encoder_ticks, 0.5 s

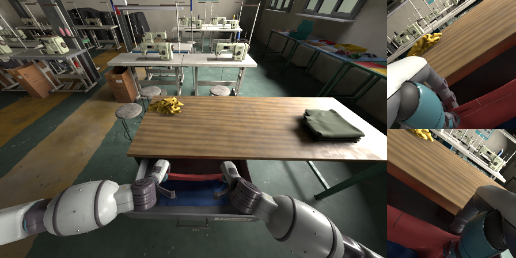R joints 24 49 -47 133 -10 -72 67, 499 -163 798, 22 0 -97, 97 -2 22, 0, tips 21 51 154, 29 68 155, 6 64 155. L joints 52 57 -78 132 -9 -73 84, 509 151 798, 24 0 -97, -97 3 -24, 0, tips 23 -52 152, 30 -72 153, 5 -63 154. Torso joints 502. Base. Head 0 45. Camera 183 0 1473, 71 0 -71, 0 -100 0
2324,2608,1516,3566,1935,1232,2810,0,21,51,154,29,68,155,6,64,155,2636,2692,1162,3554,1945,1217,3009,0,23,-52,152,30,-72,153,5,-63,154,502,0,0,2048,2048,2560

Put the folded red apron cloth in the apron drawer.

2241,2614,1493,3562,1797,1274,2870,0,26,90,135,29,42,143,7,52,148,2567,2696,1127,3551,1803,1220,3069,0,26,-84,136,29,-54,145,7,-52,148,501,0,0,2048,2048,2560
